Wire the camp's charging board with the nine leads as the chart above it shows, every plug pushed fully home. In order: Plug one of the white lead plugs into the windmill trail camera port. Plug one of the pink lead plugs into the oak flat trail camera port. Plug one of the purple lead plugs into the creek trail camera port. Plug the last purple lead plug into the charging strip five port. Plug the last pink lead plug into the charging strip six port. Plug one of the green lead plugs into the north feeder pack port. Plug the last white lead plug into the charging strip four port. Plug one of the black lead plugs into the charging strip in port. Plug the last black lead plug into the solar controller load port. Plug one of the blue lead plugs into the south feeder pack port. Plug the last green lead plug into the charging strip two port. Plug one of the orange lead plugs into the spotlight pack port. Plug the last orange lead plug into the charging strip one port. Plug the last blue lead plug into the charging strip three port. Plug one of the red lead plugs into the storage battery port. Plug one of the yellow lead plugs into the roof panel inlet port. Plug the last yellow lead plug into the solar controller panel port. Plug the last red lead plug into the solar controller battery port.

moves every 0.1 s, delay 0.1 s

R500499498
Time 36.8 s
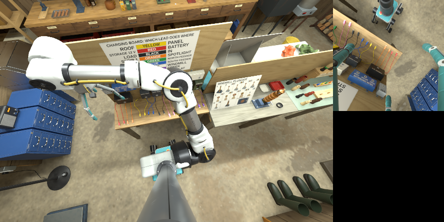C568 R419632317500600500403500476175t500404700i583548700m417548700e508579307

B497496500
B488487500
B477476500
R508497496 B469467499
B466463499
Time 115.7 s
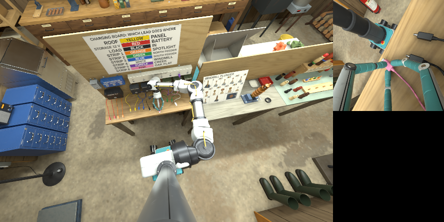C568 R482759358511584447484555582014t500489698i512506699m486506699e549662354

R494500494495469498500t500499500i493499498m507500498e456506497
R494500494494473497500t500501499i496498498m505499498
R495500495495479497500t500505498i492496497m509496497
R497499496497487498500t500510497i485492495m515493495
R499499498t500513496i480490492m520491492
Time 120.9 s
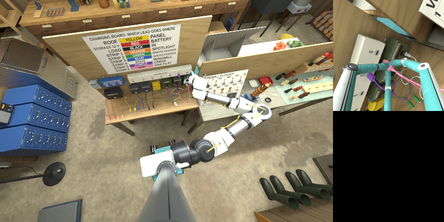C568 R549699410490569571503572431008t500495696i511504698m488506698e629650304

R501502505m526494489
hold
R499500500501499500500i472497488
hold
hold
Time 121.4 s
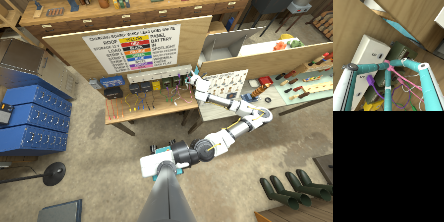C568 R550700414485564576512577437008t500495696i511504698m488506698e631652301

R499496505497501500500
R498494511493501499500
R497493514
R496496512t501500500m527494489
R497498508
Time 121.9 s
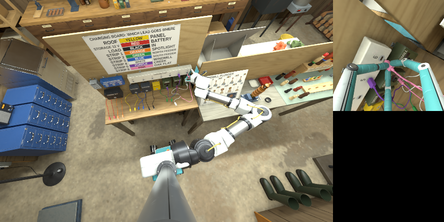C568 R550700417486567573512574434008t500495696i511504698m487506698e629651305

R497500504
R497501503
R497502503m527495489
R497500503
R498499503i472497489
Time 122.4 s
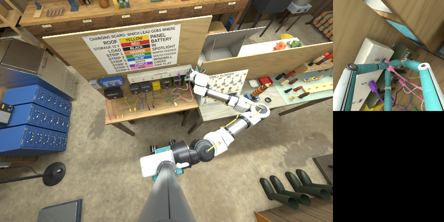C568 R549700419486568572512573433008t500495696i511504698m487506698e628650307

R498498504
R499498504
R499497505500500500500
R499497505
hold
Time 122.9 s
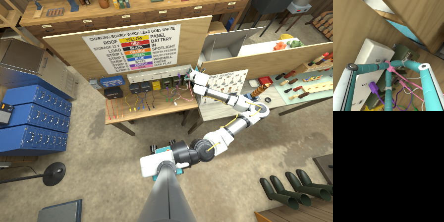C568 R549700421486569571512573432009t500495696i511506698m487508698e627650309

Rt500508496i479487490m522486490
hold
Rm522486491
Rt500505498i477490490m523488491
Ri477491491
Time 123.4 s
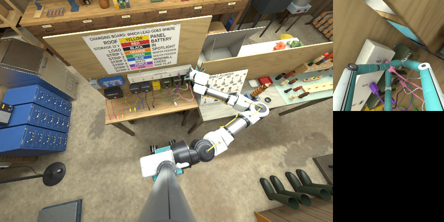C568 R549700422486569571512572432007t500498694i511504698m487507698e627650309

Rm523490491
hold
Rt500508497i472489488m528487488
R498498503t500509496i470488486m530486487
hold
